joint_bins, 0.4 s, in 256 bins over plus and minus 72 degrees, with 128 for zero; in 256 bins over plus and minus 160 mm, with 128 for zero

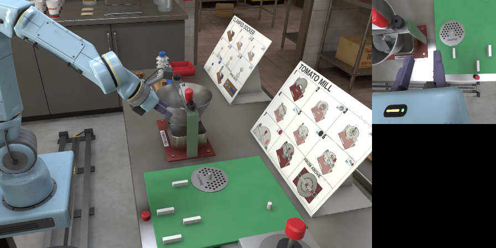R joints -10 0 -35 120 43 33 101, 502 -132 223, 72 8 -69, 10 -99 0, 38. Torso joints 444. Base. Camera 381 -883 660, 19 83 -53, 98 -22 0

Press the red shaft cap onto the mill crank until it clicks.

143 133 115 136 145 144 85 145 128 128 128 128
